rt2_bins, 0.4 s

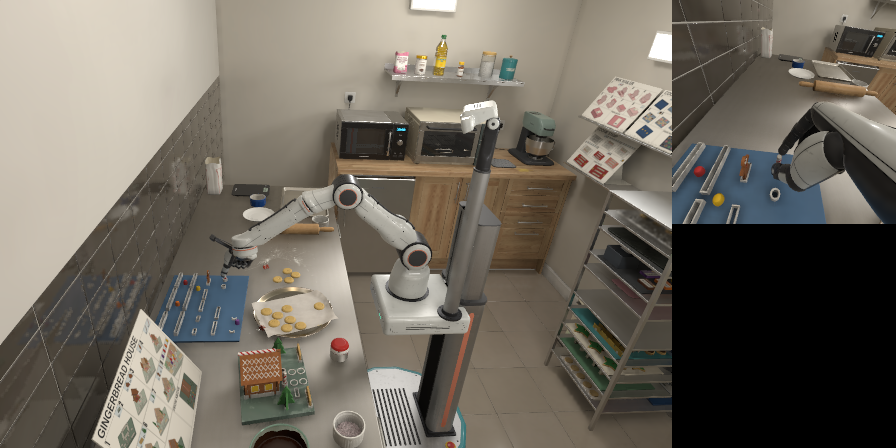R 778 -177 64, 43 -13 -89, -26 -97 2, 6, tips 21 46 177, 22 85 178, 9 62 106, -14 57 94, -30 56 84. Base. Camera 558 1387 1100, -12 -88 -46, -99 11 6

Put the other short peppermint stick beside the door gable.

0 129 128 127 128 128 128 246 128 130 128 128 127 129 128 128 128 128 128 128 128 128 128 128 128 128
